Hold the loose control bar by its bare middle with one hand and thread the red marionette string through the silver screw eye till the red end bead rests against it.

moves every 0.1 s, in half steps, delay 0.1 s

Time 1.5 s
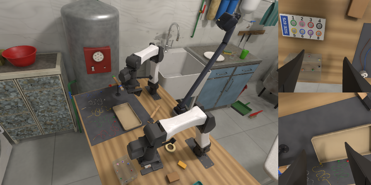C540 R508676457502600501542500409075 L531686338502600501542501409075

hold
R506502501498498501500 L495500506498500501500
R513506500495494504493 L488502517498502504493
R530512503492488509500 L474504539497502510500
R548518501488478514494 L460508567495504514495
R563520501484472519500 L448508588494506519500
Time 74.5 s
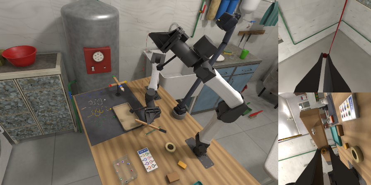C540 R526686393516514402506599515017 L511556403423452541453500412008

hold
hold
hold
hold
hold
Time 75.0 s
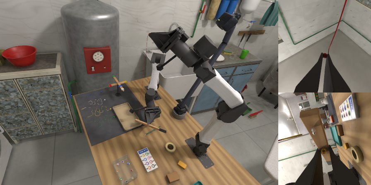C540 R526686393516514402506599515017 L511556403423452541453500412008

hold
hold
hold
hold
hold
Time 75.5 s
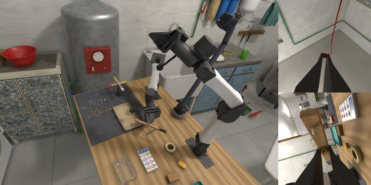C540 R526686393516514402506599515017 L511556403423452541453500412008

hold
hold
hold
hold
hold
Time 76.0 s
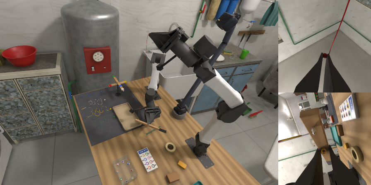C540 R526686393516514402506599515017 L511556403423452541453500412008

hold
hold
hold
hold
hold
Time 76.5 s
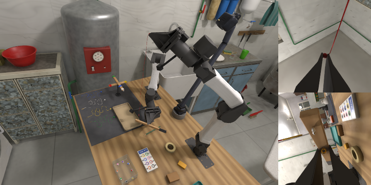C540 R526686393516514402506599515017 L511556403423452541453500412008

hold
hold
hold
hold
hold
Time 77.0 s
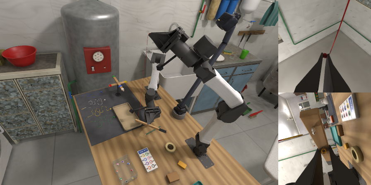C540 R526686393516514402506599515017 L511556403423452541453500412008

hold
hold
hold
hold
hold
